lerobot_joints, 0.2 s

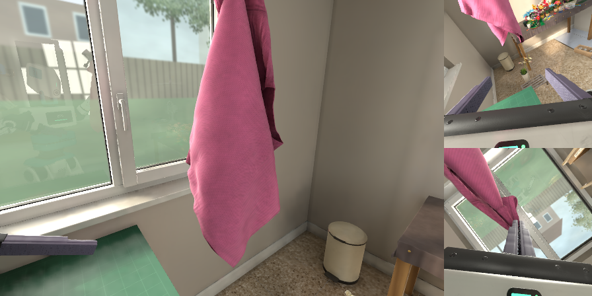R joints 134 18 -55 53 -83 77 -125, 511 -24 1572, 66 70 -27, -36 61 71, 3. L joints -7 64 28 132 112 -62 137, 401 204 1081, 46 -79 -41, -89 -39 -24, 128. Torso joints 336. Base. Head 0 15. Camera 163 0 1354, 97 0 -26, 0 -100 0
{"right_j1.pos": 134.5, "right_j2.pos": 18.1, "right_j3.pos": -55.4, "right_j4.pos": 52.7, "right_j5.pos": -83.2, "right_j6.pos": 76.7, "right_j7.pos": -125.4, "right_grip.pos": 2, "left_j1.pos": -7.1, "left_j2.pos": 64.3, "left_j3.pos": 28.2, "left_j4.pos": 131.6, "left_j5.pos": 112.0, "left_j6.pos": -61.7, "left_j7.pos": 137.4, "left_grip.pos": 100, "t1.pos": 335.7, "forward.pos": 0.0, "left.pos": 0.0, "turn_left.pos": 0.0, "pan.pos": -0.1, "tilt.pos": 15.0}

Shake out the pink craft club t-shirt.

{"right_j1.pos": 134.3, "right_j2.pos": 17.7, "right_j3.pos": -55.5, "right_j4.pos": 51.8, "right_j5.pos": -83.2, "right_j6.pos": 76.6, "right_j7.pos": -126.0, "right_grip.pos": 0, "left_j1.pos": -6.5, "left_j2.pos": 64.9, "left_j3.pos": 27.0, "left_j4.pos": 131.0, "left_j5.pos": 112.1, "left_j6.pos": -61.2, "left_j7.pos": 137.1, "left_grip.pos": 100, "t1.pos": 335.8, "forward.pos": 10.5, "left.pos": 0.0, "turn_left.pos": 0.0, "pan.pos": -0.1, "tilt.pos": 15.0}
